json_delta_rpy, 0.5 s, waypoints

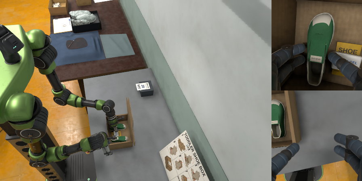R 388 -174 156, 28 -9 -96, -3 -100 8, 59, tips 0 -39 145, 12 38 147, -12 37 147. L 455 47 41, 17 17 -97, 3 -98 -17, 39, tips 0 29 145, 12 -28 146, -12 -28 147. Base. Camera 430 -758 1444, 13 62 -77, 98 -17 3

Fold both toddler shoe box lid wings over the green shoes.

{"right": {"position": {"x": 31.3, "y": 59.3, "z": 59.1}, "rotation": {"roll": 5.3, "pitch": -16.6, "yaw": 3.8}, "grip": 0.36, "thumb": {"thumb_x": 0.0, "thumb_y": 8.1, "thumb_z": 0.1}, "index": {"index_x": 0.0, "index_y": -7.9, "index_z": 0.1}, "middle": {"middle_x": 0.0, "middle_y": -7.9, "middle_z": 0.1}}, "left": {"position": {"x": -2.0, "y": -0.3, "z": 57.2}, "rotation": {"roll": 0.0, "pitch": -3.6, "yaw": 0.0}, "thumb": {"thumb_x": 0.0, "thumb_y": -0.6, "thumb_z": 0.0}, "index": {"index_x": 0.0, "index_y": -0.1, "index_z": 0.0}, "middle": {"middle_x": 0.0, "middle_y": 0.6, "middle_z": -0.1}}, "base": {"forward": 0.0, "left": -0.1, "turn_left": 0.0}}
